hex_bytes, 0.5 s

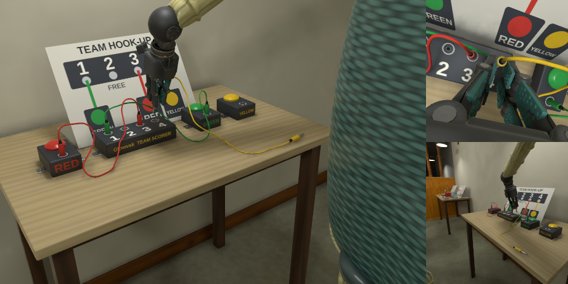R -168 385 1106, -21 93 31, 80 -3 60, 12. Camera 513, -1 43 90, 100 1 0

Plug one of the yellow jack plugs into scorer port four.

7797F792E81282580BFFF
